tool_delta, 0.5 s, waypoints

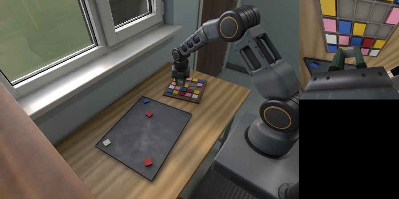R 122 612 802, 0 100 -1, 99 0 -14, 29. Base. Camera 689, -6 67 74, 100 9 0

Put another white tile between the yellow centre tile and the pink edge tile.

R573544514499500532496 B500500500
